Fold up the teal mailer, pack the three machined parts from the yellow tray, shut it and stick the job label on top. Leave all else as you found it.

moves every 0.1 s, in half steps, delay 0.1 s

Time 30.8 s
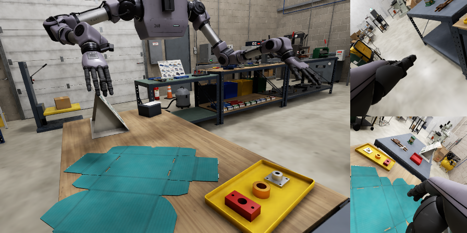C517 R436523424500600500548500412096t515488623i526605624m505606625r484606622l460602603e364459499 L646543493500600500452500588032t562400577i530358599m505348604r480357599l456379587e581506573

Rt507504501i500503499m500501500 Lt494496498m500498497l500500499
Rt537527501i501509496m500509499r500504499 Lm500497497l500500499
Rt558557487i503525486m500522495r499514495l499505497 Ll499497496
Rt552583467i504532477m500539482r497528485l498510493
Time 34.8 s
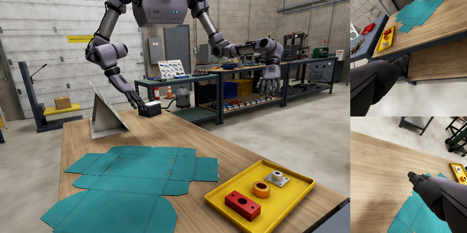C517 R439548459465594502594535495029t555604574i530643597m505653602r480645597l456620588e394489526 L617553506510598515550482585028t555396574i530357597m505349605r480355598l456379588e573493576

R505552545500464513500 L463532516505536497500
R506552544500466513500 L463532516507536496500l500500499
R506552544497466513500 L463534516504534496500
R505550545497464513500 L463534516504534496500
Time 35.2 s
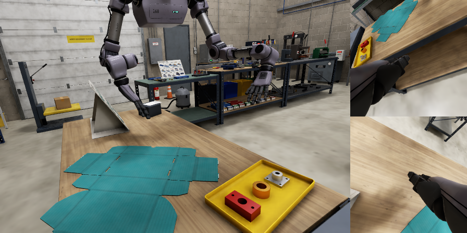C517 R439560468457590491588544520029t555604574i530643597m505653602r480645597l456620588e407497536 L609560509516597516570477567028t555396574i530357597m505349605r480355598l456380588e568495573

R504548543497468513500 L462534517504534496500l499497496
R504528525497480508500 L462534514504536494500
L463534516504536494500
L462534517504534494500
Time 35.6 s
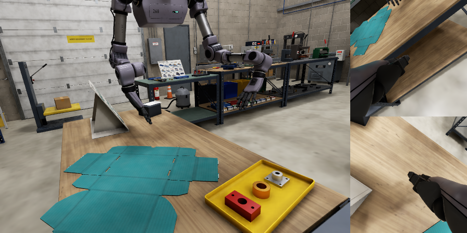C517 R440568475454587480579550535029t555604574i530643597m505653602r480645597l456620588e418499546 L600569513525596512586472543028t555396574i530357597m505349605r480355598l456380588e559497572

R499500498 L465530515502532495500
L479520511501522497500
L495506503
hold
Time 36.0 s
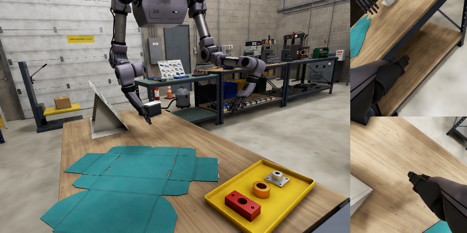C517 R439568475454587480579550535029t555604574i530643597m505653602r480645597l456620588e417499546 L595573515529595509591469528028t555396574i530357597m505349605r480355598l456380588e554498572

hold
B501500499
B506496493
B516489481
B527480467
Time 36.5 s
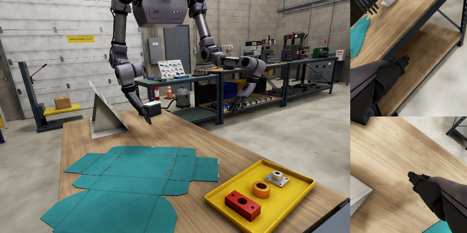C517 R438568474454587481580550534029t555604574i530643597m505653602r480645597l456620588e416499544 L595573512530595509591469527028t555396574i530357597m505349605r480355598l456380588e554498566

B536473455
B543468447
B548465440
B550463438
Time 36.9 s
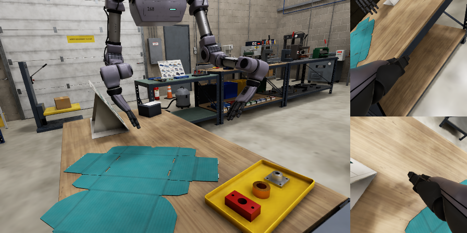C517 R424568463452587487583550524029t555604574i530643597m505653602r480645597l456620588e412499536 L584573482530595505594469516028t555396574i530357597m505349605r480355598l456380588e551498543

B548464441
B545467444
B537473453
B528480465
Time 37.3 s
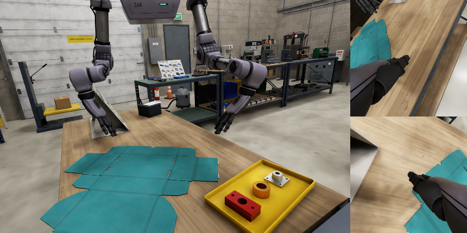C517 R398568447450587496586550507029t555604574i530643597m505653602r480645597l456620588e400499521 L558573433531595499595469497028t555396574i530357597m505349605r480355598l456380588e537498498

B517487478
B507495491
hold
hold
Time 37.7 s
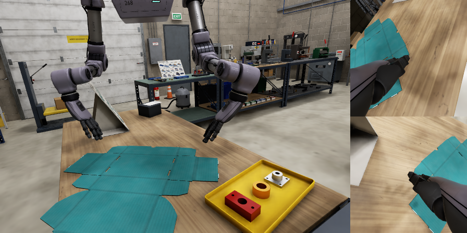C517 R390568444450587499587550502029t555604574i530643597m505653602r480645597l456620588e397499519 L549573422531595497595469492028t555396574i530357597m505349605r480355598l456380588e534498490

hold
hold
hold
hold
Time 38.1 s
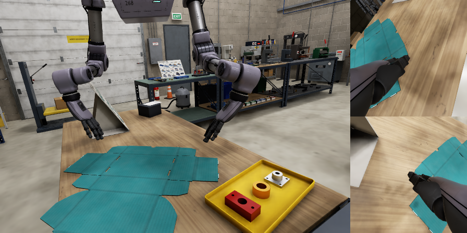C517 R391568445450587499587550502029t555604574i530643597m505653602r480645597l456620588e397499519 L550573423531595497595469492028t555396574i530357597m505349605r480355598l456380588e534498491

R506524504 L496524504
R512548505 L489550510
R513554507 L489556510
R511550504 L489550505
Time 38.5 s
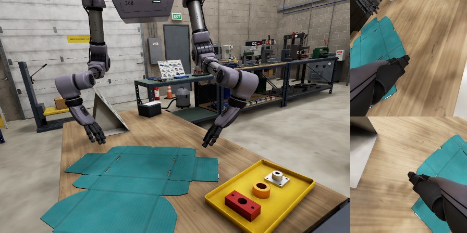C517 R392575446450587500587550502029t555604574i530643597m505653602r480645597l456620588e400500518 L549580424530595498595469492028t555396574i530357597m505349605r480355598l456379588e533498490

R509546500 L492544502
R508538498 L493538504
R504522500 L496522502m500498497l500500499
R502512504 Lm500499499
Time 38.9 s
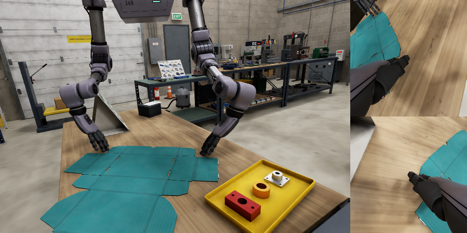C517 R394583445451587499587549502030t555604574i530643597m505655600r480645597l456620588e403501516 L547588424530596497595470492030t555396574i530357597m505346601r480355598l456379587e532497486

hold
R500508504m500498503 L498508505m500500499l499497496
Rm500498503
R506504504 L494502505
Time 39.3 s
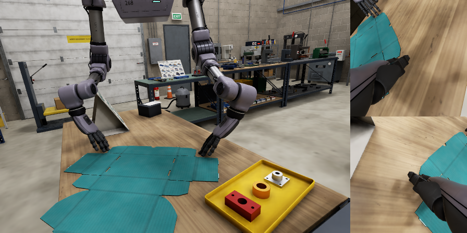C517 R394583445453588499588547502030t555604574i530643597m505655601r480645597l456620588e402500516 L547589424528596497596472492031t555396574i530357597m505345600r480355598l456381589e533497485

R512502501m500497503 L487502506
R516502501 L486502507m500501500
R516502501 L486500512m500501500
R505502513501500506500 L489500537501498493500m500500498
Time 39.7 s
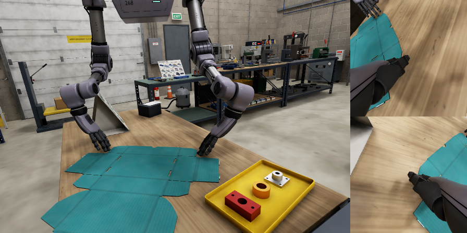C517 R397583445452588499588548502028t555604574i530643597m505651604r480645597l456620588e405501516 L544588424528596497595471492029t555396574i530357597m505347603r480355598l456380588e531498487

R493504526m500501499 L490502565501494493500m500499496
R488504538501498506500m500502498 L492504587501494493500m500497494
R489504541501496506500m500502497 L492504596503494492500m500497493
R494506537503494505500m500503496 L495502597503492492500m500496493
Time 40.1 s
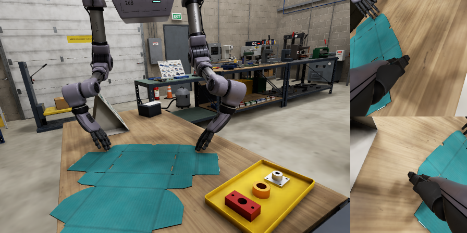C517 R395582449452588498588548502028t555604574i530643597m505651605r480645597l456620588e403500519 L543587437531595498595469496029t555396574i530357597m505348602r480355598l456380588e529501500

R498506532502494504500 L499502597503492492500m500494491
R504506530502494504500m500502498 L504500592502492490500m500496496
R510508524503494501500 L507496586501490488500
R515506512m500501500 L514490572500492487500m500501503
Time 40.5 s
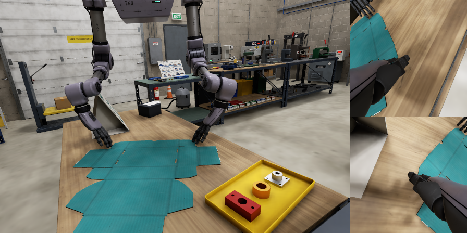C517 R395583455452588496588548505029t555604574i530643597m505653601r480645597l456620588e403499525 L543587456535594501594465503032t555396574i530357597m505343594r480355598l456380588e527502520

R519506506501496502500 L518492563502492486500m500502504
R521506503501494502500m500501499 L520494553503492487500m500503505
R522504500503496501500m500501499 L518494540502494490500
R516504501501498502500m500501498 L513498525m500505507
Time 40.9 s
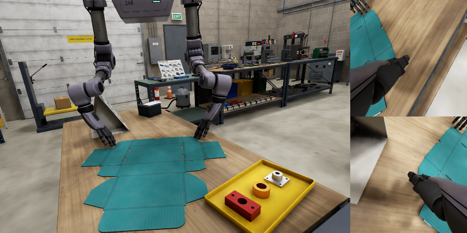C517 R399583455455589495589546509029t555604574i530643597m505654602r480645597l456620588e406499525 L546585469542591504590458509032t555396574i530357597m505342595r480355598l456380588e527499536

Lm500505507
L502502504m500506507
Rm500501499 Lm500505507
Rm500500501 L505500502m500506508
R496502506502504499500 L511490490503508496500m500506508
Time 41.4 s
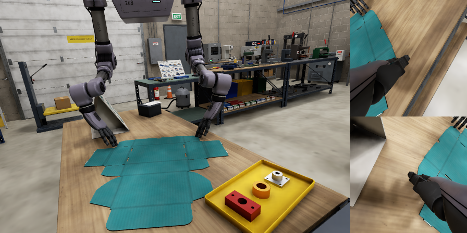C517 R400584455454589495588546509030t555604574i530643597m505654601r480645597l456620588e407499525 L547585470542591504590458510031t555396574i530357597m505343597r480355598l456380588e527499537

R491500509501510497500 L515480477502514495500
R490500507502510499500m500500499 L529486468500510496500m500505506
R493500504502506499500m500499501 L536500469m500500499
R500502500 L529510477m500498497
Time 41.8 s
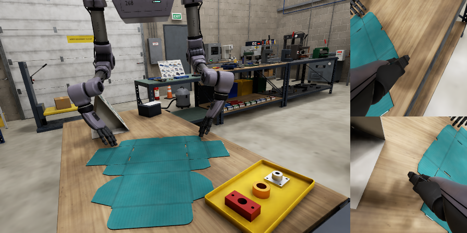C517 R398584457456590498590544505030t555604574i530643597m505654601r480645597l456620588e404498526 L550582466543590502590457504028t555396574i530357597m505349605r480355598l456380588e529500534

R502504499 L509514487
R507504501m500499501 L492512497m500498498
R512504501 L487508497m500500501
R516504501m500499501 L484506499m500500501
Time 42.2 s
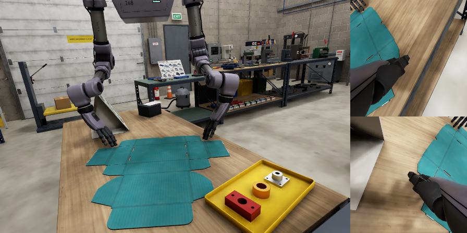C517 R400584457457590498590543504029t555604574i530643597m505654601r480645597l456620588e405498526 L553584463543590502590457503030t555396574i530357597m505347601r480355598l456380588e531501529

R519502502 L480504501m500501501
R515502504m500499501 L484504504m500500499
R511502504 L487504505m500499499
R508502503 L491502504m500497497l500500499
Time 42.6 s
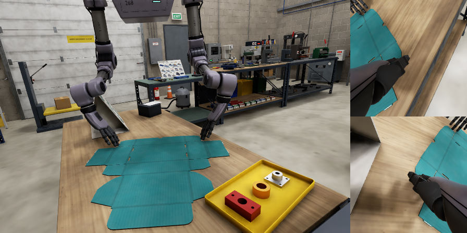C517 R403584457457590498590543504028t555604574i530643597m505650605r480645597l456620588e407499526 L550584462542591501591458503028t555396574i530357597m505350605r480355598l456379587e529501529

R505498502m500503497 L493498504m500497497
R504490503m500504496 L495490503m500496495
R504484503m500505495 L495482503m500495494l499497496
R505478502m500506494 L495478503m500494493
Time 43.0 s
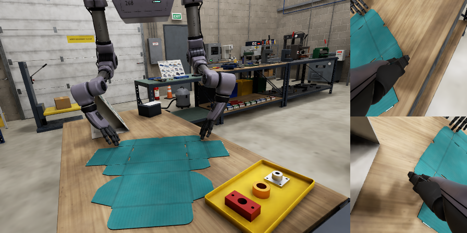C517 R403582457457590498590543504027t555604574i530643597m505649607r480645597l456620588e408499527 L549582462543590501590457504027t555396574i530357597m505352607r480355598l457381590e528501530

R507474501m500507493 L494474501m500493493
R509474500m500507492 L489474501m500493492
R513474500m500506493 L485474501m500492491
R518472500m500507491 L482472500m500491490
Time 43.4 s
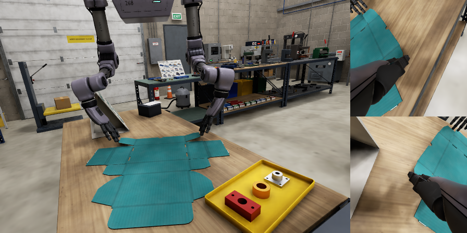C517 R404578457456590498590544504027t555604574i530643597m505649607r480645597l456620588e409498528 L549578462544590501590456503027t555396574i530357597m505351607r480355598l456380588e527500532

R516472501m500509489 L484472499m500489487
R494470501 L503470501m500490488
R469476500 L530478501m500493490
R453514499m500501499 L547514501m500499499
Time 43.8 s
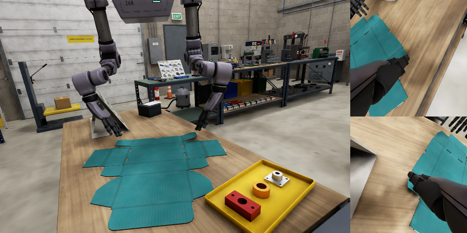C517 R405571457456590498590544504031t555604574i530643597m505656599r480645597l456620588e410498530 L547571462544590501590456503031t555396574i530357597m505344598r480355598l456380588e526500533

R451552500m500498502 L550552502m500501501
R470562499m500498503 L528562502
R497550499m500498503 L502548499m500502502
R506526499m500498503 L495526498m500502503
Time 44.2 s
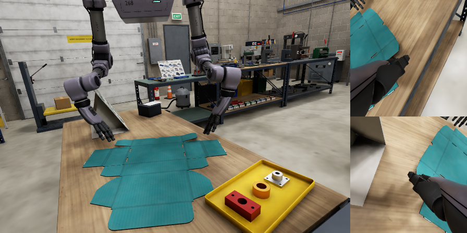C517 R397579457456590499590544504030t555604574i530643597m505656599r480645597l456621588e401498527 L556579463544590502590456503031t555396574i530357597m505344599r480355598l456380588e534500531

R504510503m500499501
R503502501m500500499l500500499 Lm500502502
Lm500500499
Rm500502498 L496502502m500499499
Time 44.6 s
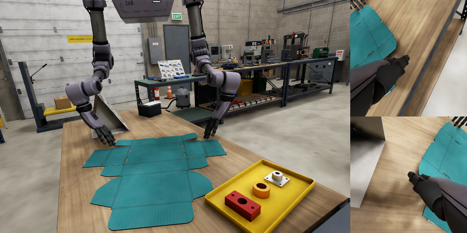C517 R398583457456590499590544504029t555604574i530643597m505653603r480645597l456620588e402498526 L555583463544590502590456503030t555396574i530357597m505346602r480355598l456380588e533500530

R504504494500498500500m500501498l499503496 L480506510500498500500m500500499
R509508491500494500500m500502498 L462510517500494500500m500501501
R517506494 L459506512
R525502501m500500499 L466500504
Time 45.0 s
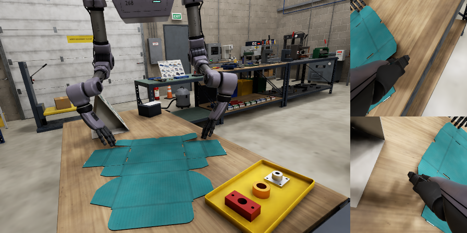C517 R399584456456590498590544506029t555604574i530643597m505654602r480645597l456619589e404499525 L551584464544590503590456505030t555396574i530357597m505347602r480355598l456380588e529500531

R526492503m500501499 L479492499
R519482502m500501498 L482482500
R521474501m500503497 L480474501
R525468501m500504494 L476468501
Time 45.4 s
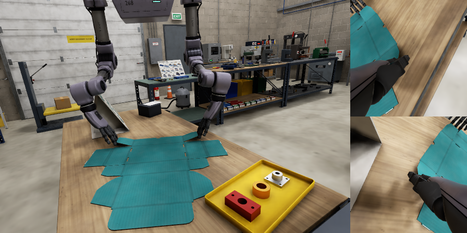C517 R403582456456590497590544506028t555604574i530643597m505651606r480645597l456620588e408499526 L546582465544590502590456506027t555396574i530357597m505350606r480355598l456380588e524500533

R535466503499500498500m500506493 L466468499502500504500m500495495
R544472503500502496500m500506492 L457472499500500504500m500494494
R553484503501502493500 L448484499499500507500m500494493
R555494502501500488500m500503496 L443494497501500511500
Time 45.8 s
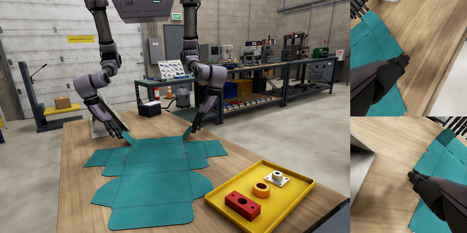C517 R410575456458591497591542506029t555604574i530643597m505653602r480644598l456620588e414498528 L539575464542591502591458506029t555396574i530357597m505347603r480355598l456380588e519500534

R557510503501500484500m500502498 L443510497501500515500m500501500
R551524503501500484500 L449524497500500518500m500496494
R546538502502500481500 L454540498498500519500
R538548501501500479500 L463550498498500519500m500494492
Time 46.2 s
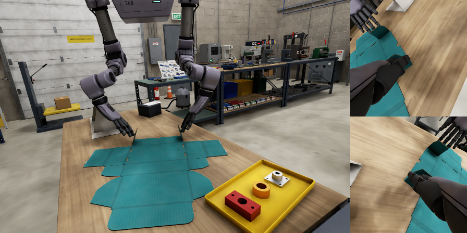C517 R423578457469595498595531506030t555604574i530643597m505655600r480645598l456620588e421498527 L526578464531595502595469506028t555396574i530357597m505349605r480355598l456379588e512500532

R523552502499500485500 L475552499499500516500m500495492
R514550502499500489500m500501500 L487548500499500512500m500496493l500500499
R507530501m500500501 L494530501m500496493
R500504500m500499502 L498506501m500500498
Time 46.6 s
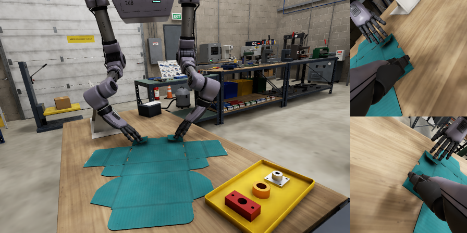C517 R428588457479598499597521506030t555604574i530643597m505656599r480645598l456620588e419499524 L521588463521598501598479506030t555396574i530357597m505346601r480355598l456380588e515501529

R492470502500500504500m500497503 L507472501500500496500m500501498l499497496
R482440500500500509500m500497503 L519440502502500490500m500501498
R463430498500500513500 L538428503502500486500m500500496
R445432492500500518500 L554432500502500481500m500499498
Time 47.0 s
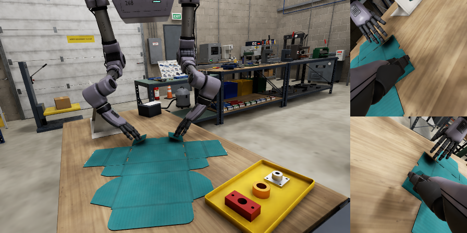C517 R426582457477597498597523506029t555604574i530643597m505654601r480645598l456620588e419499526 L522582463523597501597477506030t555396574i530357597m505346600r480355598l456381589e514500531

R437454473500500518500 L562456480501500484500m500498500
R441478449500500513500 L561478456500500487500m500498500
R448490428501500511500 L560488432501500488500m500501503
R452494421500500509500 L555492423502500490500m500503504
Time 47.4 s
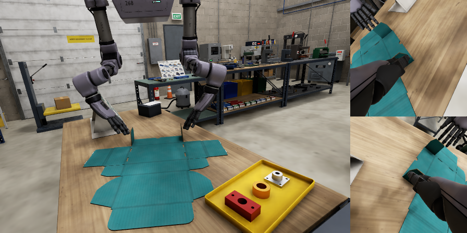C517 R414572451467594498594533506029t555604574i530643597m505653602r480645598l456620588e413499524 L535572460533594502594466506031t555396574i530357597m505344598r480355598l456380588e520501530

R460496420499500507500 L549496419501500493500
R465500421499500507500 L539500422499500494500
R469506417499500507500 L535508418499500494500
R475512414498500505500 L532514417499500494500
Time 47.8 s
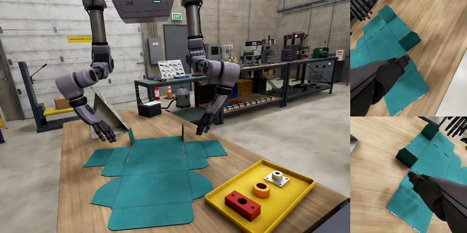C517 R404572432460592498592540506029t555604574i530643597m505653602r480645598l456620588e406502503 L547572441539592502592460506029t555396574i530357597m505347602r480355598l456380588e528502509

R481520409500500504500 L529518411500500496500
R485524407500500504500 L526522409500500496500
R491526402 L519528405
R494528409499500503500 L513530411499500498500
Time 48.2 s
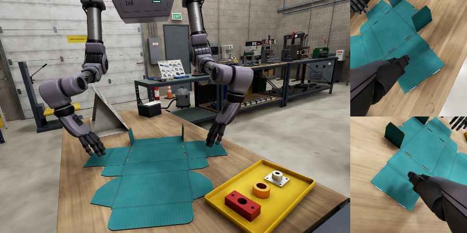C517 R400577412457590498590543506029t555604574i530643597m505653602r480645598l456620588e407500480 L554576421543590503590457505029t555396574i530357597m505347602r480355598l456380588e532497486

R500518442 L507518443499500498500
R502506481
hold
hold
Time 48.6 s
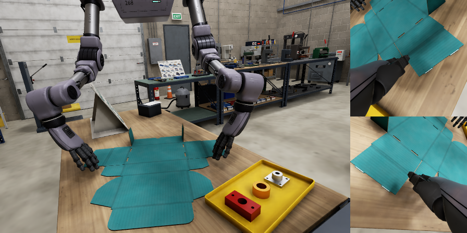C517 R400580401456590498590544506029t555604574i530643597m505653602r480645598l456620588e409497471 L555580411544590503590456506029t555396574i530357597m505347602r480355598l456380588e532493476

R502516499 L499516494
R505532502 L499532494
R511526504 L494526496500502500500
R513510503 L487510497
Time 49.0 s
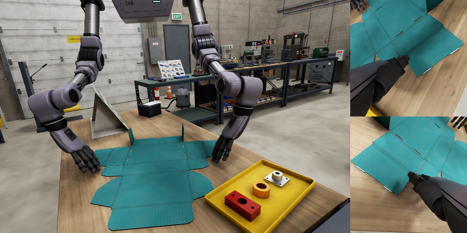C517 R400583402456590498590544506029t555604574i530643597m505653602r480645598l456620588e409496470 L555583411544590503590456506029t555396574i530357597m505347602r480355598l456380588e532491473

R514504502 L482504500
R518504504 L479504504
R518502504 L483502502
R513502504m500501499 L488502504
